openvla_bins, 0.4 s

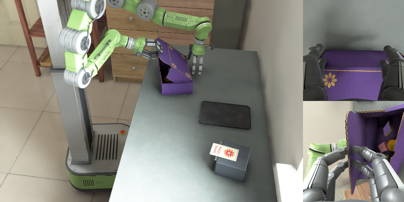R 44 -256 1799, 93 24 27, -36 71 60, 0, tips 18 -12 145, 18 2 144, -18 2 145, -18 -11 146. L 240 -200 1938, -11 75 65, 7 66 -75, 126, tips 18 74 147, 18 -74 147, -18 -74 147, -18 74 147. Base. Camera 1208, -1 -75 -66

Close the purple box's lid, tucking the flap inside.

128 132 130 131 166 84 0 128 128 128 128 128 128 128 128 128 128 128 128 128 128 128 128 128 128 255 128 128 128 128 128 128 128 128 128 128 128 128 128 128 128
